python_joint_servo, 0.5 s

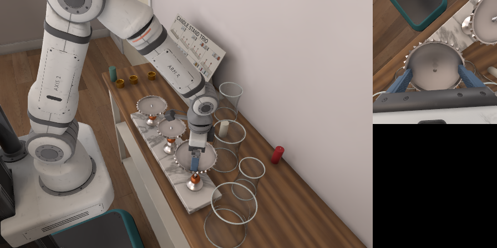R joints 18 15 128 1 38 13, 432 -123 184, 0 1 -100, 54 84 1, 103. Torso joints 480. Base. Camera 117 -595 865, 36 62 -70, 89 -45 6
arm.servo_j([0.323, 0.257, 2.232, 0.014, 0.658, 0.235])
arm.gripper.move(0.103)
torso.move(0.480)
base.move(0.000, 0.000, 0.000)

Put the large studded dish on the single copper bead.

arm.servo_j([0.356, 0.355, 2.243, 0.004, 0.545, 0.209])
arm.gripper.move(0.106)
